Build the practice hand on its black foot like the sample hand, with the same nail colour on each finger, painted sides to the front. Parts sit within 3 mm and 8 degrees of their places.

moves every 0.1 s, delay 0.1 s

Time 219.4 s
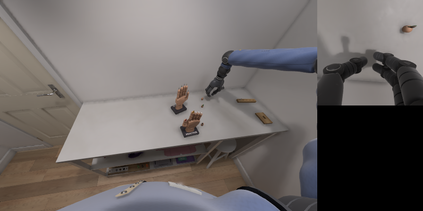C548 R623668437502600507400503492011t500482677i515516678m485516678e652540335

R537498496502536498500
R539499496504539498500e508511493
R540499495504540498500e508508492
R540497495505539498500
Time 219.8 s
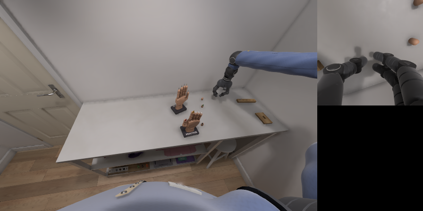C548 R643668436509599508416504554011t500482677i515516678m485516678e658544329

R540497495505539498500
R539497496506539498500
R539499495507539498500
R540499495507538498500e504508496
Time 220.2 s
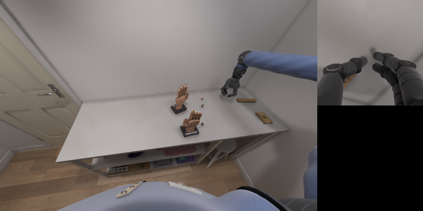C548 R661668434516598508462498593011t500482677i515516678m485516678e663549325

R540498496508538498500
R537498495508537498500
R535499494508535498500
R533497497508531498500
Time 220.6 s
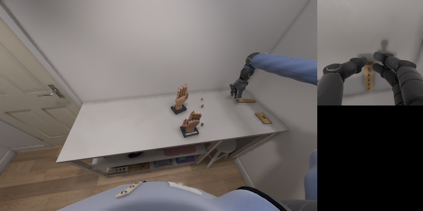C548 R679669433523597508518487597011t500482677i515516678m485516678e665553322

R528497497508527498500
R524497497508524498500e500505501
R520498496506520498500e498505502
R516498497505516499500
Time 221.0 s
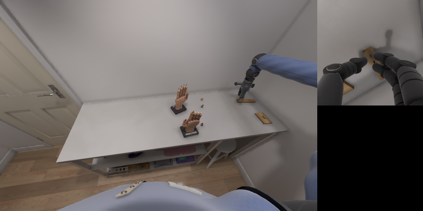C548 R691669432528596509552477582011t500482677i515516678m485516678e666555320

R513499497504513499500
R509498498503509499500
R504501499502505499500
R502504499502503500500
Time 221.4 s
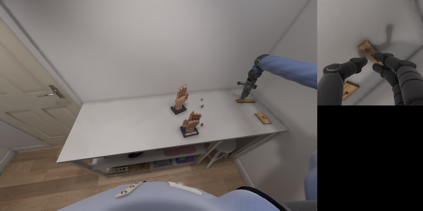C548 R696670432530595508564473572011t500482677i515516678m485516678e666557320

R500503499501501500500
hold
hold
hold
hold
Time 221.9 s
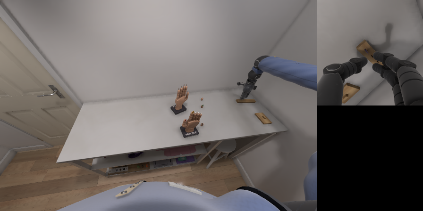C548 R696671432530595509564473572011t500482677i515516678m485516678e667558319

hold
R498497499
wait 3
R499504498
R499511498
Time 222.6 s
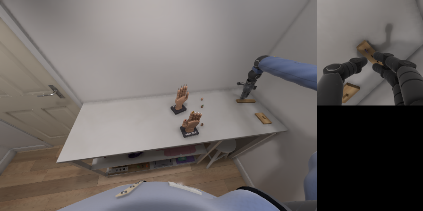C548 R696671432530595509564473572011t500482677i515516678m485516678e667558320

R499513499
R499511500t500505500i500497501m500495500
R499506499i500496501
Rt500505500i500495500m500494500
